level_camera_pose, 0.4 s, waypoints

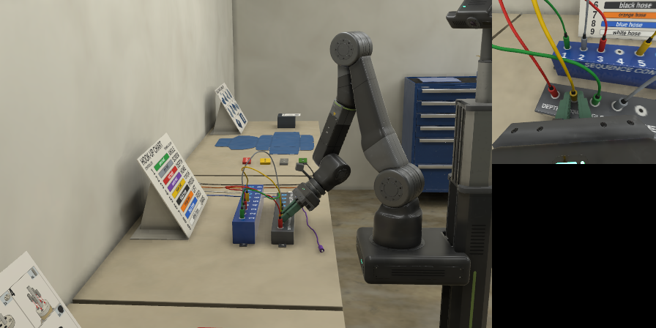R 105 622 1734, -75 65 -12, -17 -1 99, 13. Base. Camera 1487, -1 25 97, 100 2 0
R526656683425565488483499599013 B500500500

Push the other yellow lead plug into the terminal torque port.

R526655684425565488483499599028
